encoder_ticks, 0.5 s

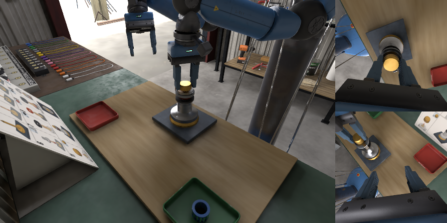R joints 26 12 109 38 -111 113, 508 -286 216, 30 48 -82, 85 -53 0, 66. L joints -36 29 79 0 -108 -84, 504 -90 163, 0 0 -100, 87 -50 0, 39. Torso joints 806. Base. Camera 886 257 441, -53 -60 -60, -73 68 -3
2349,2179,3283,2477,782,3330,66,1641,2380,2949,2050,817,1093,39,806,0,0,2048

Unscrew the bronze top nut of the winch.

2349,2180,3282,2477,782,3329,66,1639,2381,2947,2048,817,1867,28,806,0,0,2048
